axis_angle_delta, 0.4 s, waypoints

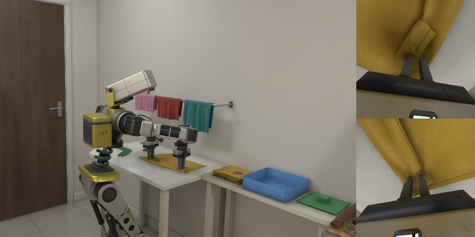R 463 -57 22, 0 0 -100, 100 8 0, 16. L 399 224 26, 0 0 -100, -97 -25 0, 20. Base. Camera -672 -1644 649, 56 81 -16, 83 -56 4

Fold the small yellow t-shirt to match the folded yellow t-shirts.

right position: 0.0 0.0 -0.2
left position: 0.0 0.0 -0.2
base: 0.0 0.0 0.0
